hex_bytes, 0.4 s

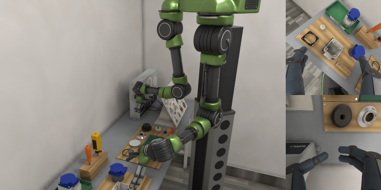R -46 785 1582, -12 99 2, -28 -2 -96, 22, tips 0 -20 129, 12 19 131, -12 19 130. L -65 710 809, -54 84 5, -21 -19 96, 126, tips 0 75 145, 12 -74 147, -12 -74 147. Base. Camera 921, -1 38 93, 100 2 0

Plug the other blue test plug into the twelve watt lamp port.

done
